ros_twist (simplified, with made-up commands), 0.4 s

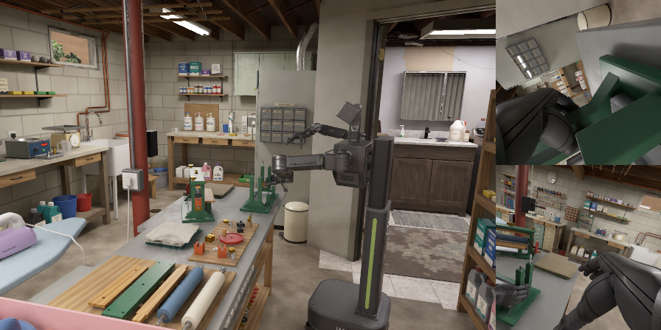R 502 -274 325, 13 52 -84, 95 18 26, 81, tips 13 -10 103, 18 89 104, 3 90 105, -11 90 102, -24 88 86. L 593 -36 85, 89 18 -41, -19 98 3, 23, tips 12 -22 104, 18 -59 105, 4 -56 106, -11 -53 101, -23 -54 92. Base. Camera -323 1961 667, 46 -87 -20, -88 -47 2

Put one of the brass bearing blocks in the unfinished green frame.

right_twist: {linear: {x: 0.000, y: 0.000, z: 0.000}, angular: {x: 0.00, y: 0.00, z: 0.00}}
right_gripper: {position: 0.081}
right_thumb: {thumb_x: 0.000, thumb_y: 0.000, thumb_z: 0.000}
right_index: {index_x: 0.000, index_y: 0.000, index_z: 0.000}
right_middle: {middle_x: 0.000, middle_y: 0.000, middle_z: 0.000}
right_ring: {ring_x: 0.000, ring_y: 0.000, ring_z: 0.000}
right_little: {little_x: 0.000, little_y: 0.000, little_z: 0.000}
left_twist: {linear: {x: -0.001, y: 0.001, z: -0.013}, angular: {x: 0.00, y: 0.00, z: 0.00}}
left_gripper: {position: 0.008}
left_thumb: {thumb_x: 0.000, thumb_y: 0.000, thumb_z: 0.000}
left_index: {index_x: 0.000, index_y: 0.000, index_z: 0.000}
left_middle: {middle_x: 0.000, middle_y: 0.000, middle_z: 0.000}
left_ring: {ring_x: 0.000, ring_y: 0.000, ring_z: 0.000}
left_little: {little_x: 0.000, little_y: 0.000, little_z: 0.000}
cmd_vel: {linear: {x: 0.000, y: 0.000}, angular: {z: 0.000}}
